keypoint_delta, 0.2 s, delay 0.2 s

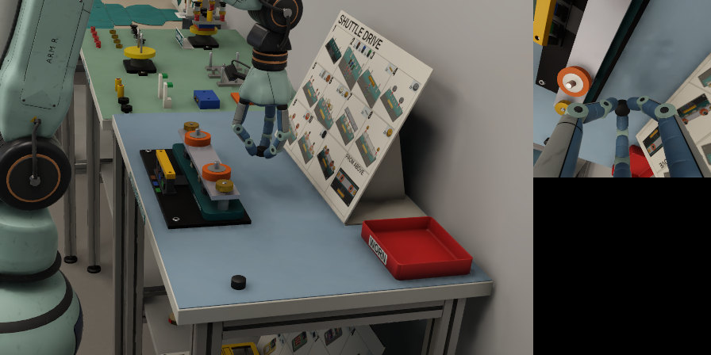R 33 539 1351, -1 100 0, 96 1 28, 15, tips 0 -15 146, 13 8 146, -14 9 146. Base. Camera 639, 3 40 91, 100 -8 0

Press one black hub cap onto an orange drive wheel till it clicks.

R437482562514500504486500495t500515492i480488488m520488488
